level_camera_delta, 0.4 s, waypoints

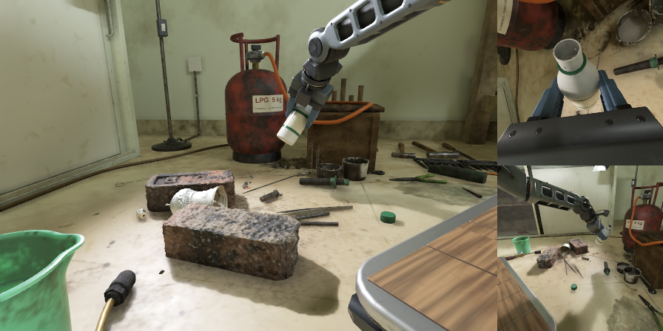R 141 85 791, -15 76 64, 79 48 -38, 54. Camera 291, -1 27 96, 100 2 0

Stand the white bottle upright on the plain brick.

R446481401521457482494
